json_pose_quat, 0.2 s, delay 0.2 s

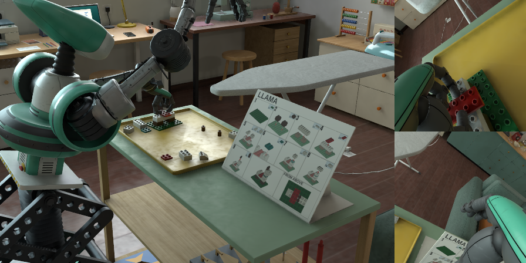R 598 -132 1265, 0 1 -100, 100 -9 -1, 96, tips 15 -12 123, 21 106 124, 4 106 125, -13 107 122, -28 104 102. L 584 265 810, -2 2 -100, -99 -16 2, 12, tips 17 -29 105, 18 -66 108, 6 -45 63, -10 -43 56, -22 -41 51. Base. Camera -352 -1435 1536, 50 77 -38, 84 -54 0
{"right": {"position": [0.598, -0.132, 1.265], "rotation": [0.004, -0.739, -0.674, 0.000], "gripper": 0.096, "thumb": [0.015, -0.012, 0.123], "index": [0.021, 0.106, 0.124], "middle": [0.004, 0.106, 0.125], "ring": [-0.013, 0.107, 0.122], "little": [-0.028, 0.104, 0.102]}, "left": {"position": [0.584, 0.265, 0.810], "rotation": [0.001, 0.763, -0.647, -0.013], "gripper": 0.012, "thumb": [0.017, -0.029, 0.105], "index": [0.018, -0.066, 0.108], "middle": [0.006, -0.045, 0.063], "ring": [-0.010, -0.043, 0.056], "little": [-0.022, -0.041, 0.051]}, "base": [0.000, 0.000, 0.000]}

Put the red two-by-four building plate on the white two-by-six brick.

{"right": {"position": [0.600, -0.131, 1.264]}, "left": {"position": [0.584, 0.265, 0.812], "rotation": [0.001, 0.762, -0.647, -0.014], "gripper": 0.000, "thumb": [0.017, -0.034, 0.105], "index": [0.018, -0.059, 0.105], "little": [-0.021, -0.041, 0.051]}}
